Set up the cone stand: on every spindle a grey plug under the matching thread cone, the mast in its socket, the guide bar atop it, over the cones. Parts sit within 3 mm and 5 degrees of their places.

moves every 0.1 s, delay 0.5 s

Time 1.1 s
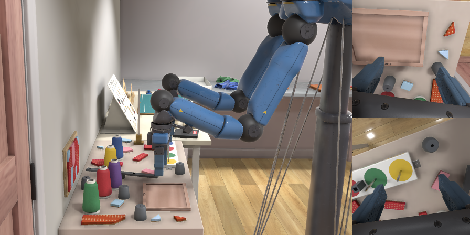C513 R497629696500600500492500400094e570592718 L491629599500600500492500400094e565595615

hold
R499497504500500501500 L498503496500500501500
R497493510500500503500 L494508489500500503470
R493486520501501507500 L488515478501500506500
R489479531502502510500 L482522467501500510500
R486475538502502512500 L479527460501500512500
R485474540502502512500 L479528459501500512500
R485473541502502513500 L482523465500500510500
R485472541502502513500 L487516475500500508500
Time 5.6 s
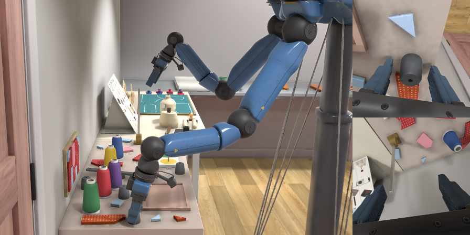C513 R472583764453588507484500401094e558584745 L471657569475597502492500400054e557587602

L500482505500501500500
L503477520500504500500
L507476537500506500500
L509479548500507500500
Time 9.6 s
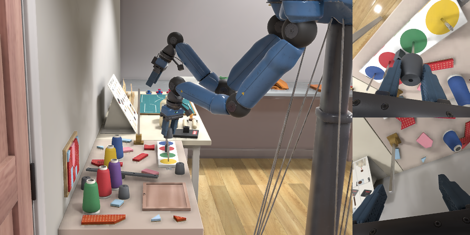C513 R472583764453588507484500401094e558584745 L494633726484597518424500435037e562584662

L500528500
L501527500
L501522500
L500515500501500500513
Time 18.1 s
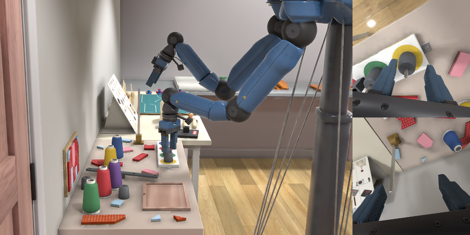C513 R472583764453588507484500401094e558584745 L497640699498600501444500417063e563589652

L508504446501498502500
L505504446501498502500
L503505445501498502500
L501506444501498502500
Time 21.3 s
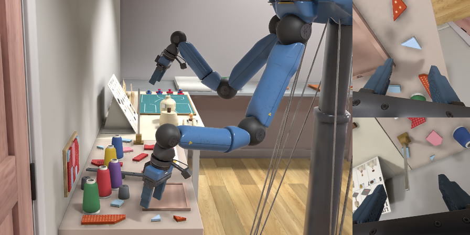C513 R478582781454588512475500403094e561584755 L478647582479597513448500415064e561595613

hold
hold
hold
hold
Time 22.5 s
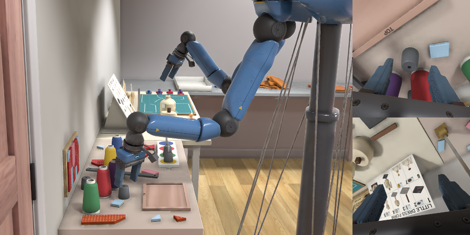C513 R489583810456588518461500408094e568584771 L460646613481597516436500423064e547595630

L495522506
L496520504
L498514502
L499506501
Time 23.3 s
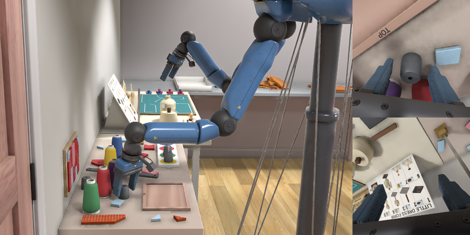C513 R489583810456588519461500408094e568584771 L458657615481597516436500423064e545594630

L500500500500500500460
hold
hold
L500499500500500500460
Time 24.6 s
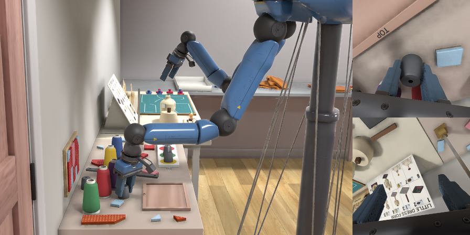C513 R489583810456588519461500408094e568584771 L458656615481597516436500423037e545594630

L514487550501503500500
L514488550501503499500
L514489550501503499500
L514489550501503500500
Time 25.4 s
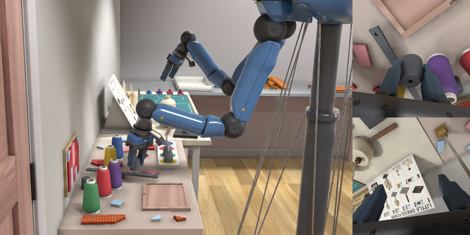C513 R490583810456588519461500408094e568584771 L467640650482597517431500428037e556599642

L514491550
L514491551500503500500
L514491551
L514493551501503500500
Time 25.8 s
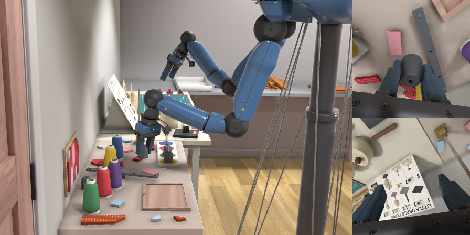C513 R490583810456588519461500408094e568584771 L473636673483597518428500431037e558600647

L514494551501503499500
L514495551501503499500
L514496551501503500500
L514498550500503500500
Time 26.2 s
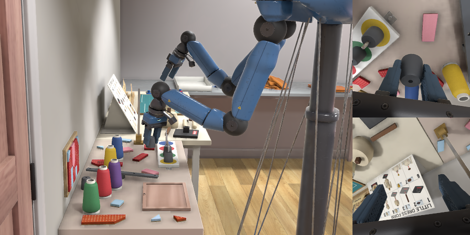C513 R490583810456588519461500408094e568584771 L478632695483597518425499434037e558599653

L515499550500503500500
L515501551501503500500
L514504550501503500500
L513505546500503500500
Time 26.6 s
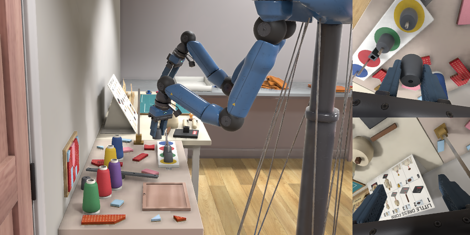C513 R489583810456588519461500408094e568584771 L484630718485597519422500437037e555597662

L510505535
L507504523501501500500
L503502511
hold
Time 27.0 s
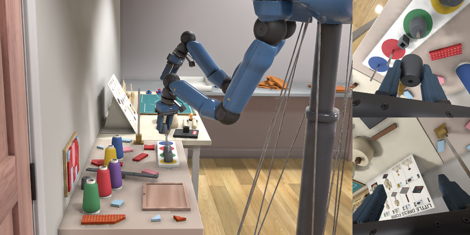C513 R490583810456588519461500408094e568584771 L490631740485597520420500441037e553592673

L500499499
hold
hold
L500504498
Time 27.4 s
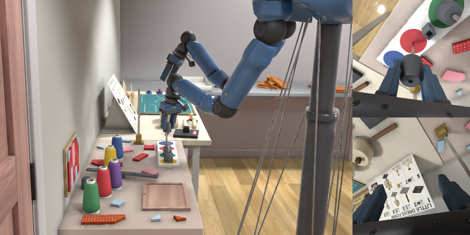C513 R490583810456588519461500408094e568584771 L493633752486597520418500442037e552589679

L500508497
L500512497
L500514499
L501520499
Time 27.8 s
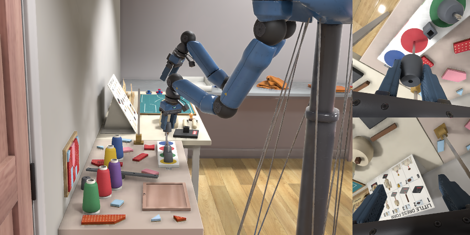C513 R490583810456588519461500408094e568584771 L493632752486597521418500442037e552589679

L501526499
L501529500
L501528500
L501522499
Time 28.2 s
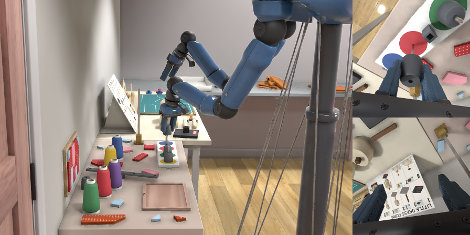C513 R490583810456588519461500408094e568584771 L493637751486597521418500442037e552590678

L501515499500500500513
L501508499
hold
hold
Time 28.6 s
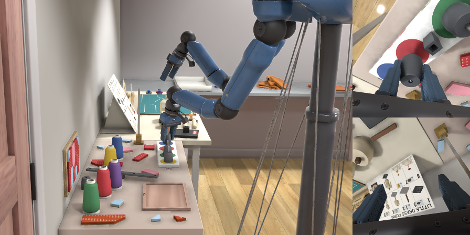C513 R489583810456588519461500408094e568584771 L493649751486597520419500442037e553591678

hold
hold
L499498501
L499490501
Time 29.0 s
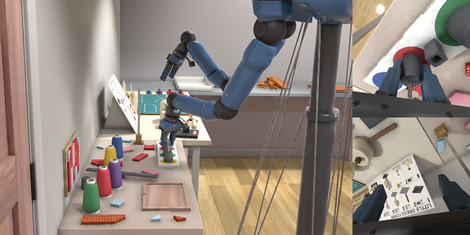C513 R489583810456588519461500408094e568584771 L493653751486597521419500442040e553590678

L500480499500500500514
L498468492
L494460483
L487464470500496501500
L483475458500491502500
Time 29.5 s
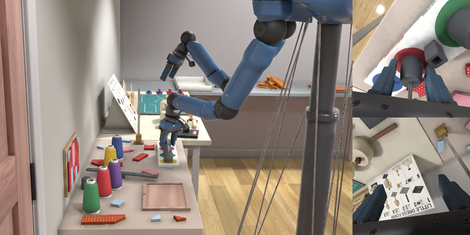C513 R490583810456588519461500408094e568584771 L493653751486597520418500442050e553590678

L480485451501488502500
L478490448501486502500
L478494448501486503500
L478496448500486503500
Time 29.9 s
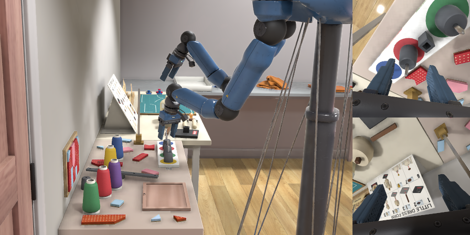C513 R490583810456588519461500408094e568584771 L491638746485597521419500442064e553592674

L477497449500485503500
L475497450501485503500
L474497450501486503500
L472496451501486503500
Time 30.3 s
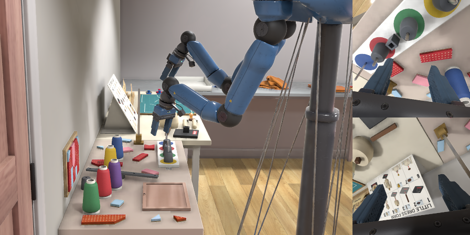C513 R489583810456588519461500408094e568584771 L482632724478596519431498427064e556597663

L471497452500485503500
L470497453500485503500
L469496453501486503500
L468496454501486503500
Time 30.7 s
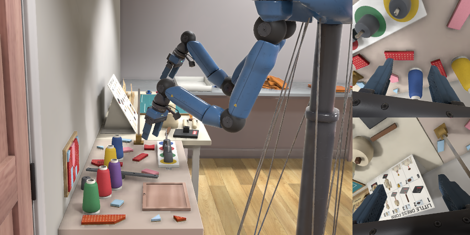C513 R490583810456588519461500408094e568584771 L472631702470594515449497414064e557598656

L466496456501485504500
L465498456501485504500
L465500456500486503500
L465503456500486503500
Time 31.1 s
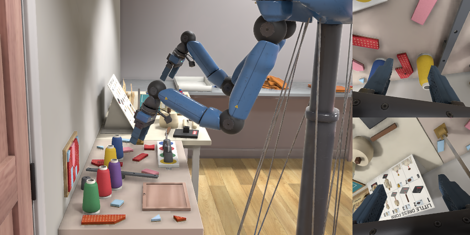C513 R490583810456588519461500408094e568584771 L460629680464593508469496405064e553598651

L466510458501486503500
L468517460501486503500
L473526465501486503500
L478533470501486504500
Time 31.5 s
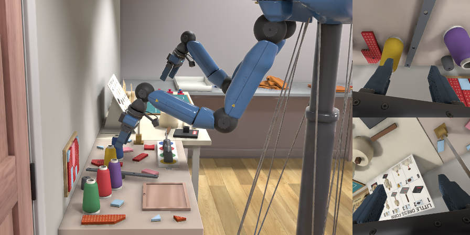C513 R490583810456588519461500408094e568584771 L445628660458591501491497400064e545595647

L487531480500489503500
L494522491500493502500
L498511498
L500504500
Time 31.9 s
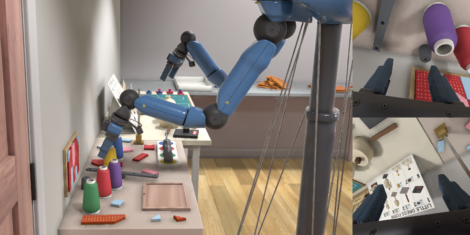C513 R489583810456588519461500408094e568584771 L431634641455589493512499401064e536590643

hold
hold
L498505501500500500490
L496511501
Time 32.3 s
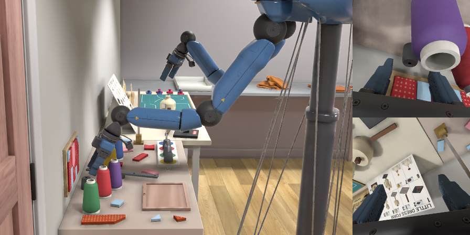C513 R489583810456588519461500408094e568584771 L426645634454588488526500403064e533588642

L492517499
L488522498500501500500
L489520498
L493513498
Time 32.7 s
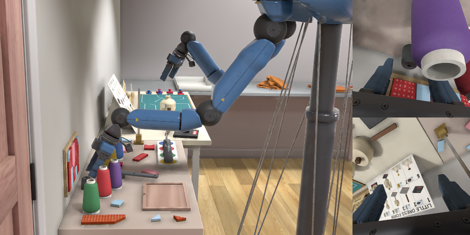C513 R490583810456588519461500408094e568584771 L426646634454588488526500403064e532588642

L497506499
hold
hold
L501499500500500500460
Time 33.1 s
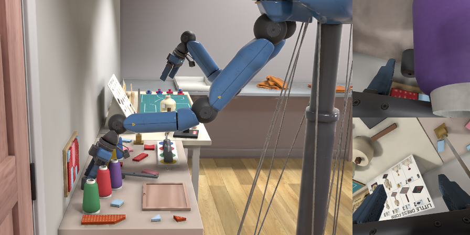C513 R490583810456588519461500408094e568584771 L422655633454588488525500403054e525583641

L501500500500500500460
L500500500500500500460
hold
L500499500500500500460
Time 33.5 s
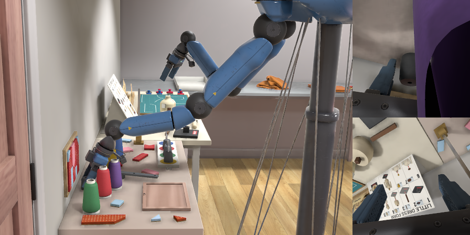C513 R489583810456588519461500408094e568584771 L420657633454588488525500403054e524582641

L501500500500500500461
L501499500
L501495500
L502489500
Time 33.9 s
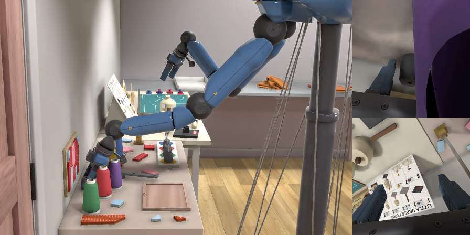C513 R489583810456588519461500408094e568584771 L420657633453588488525500403043e524582641

L506482501
L510476502
L513474503
L512474503
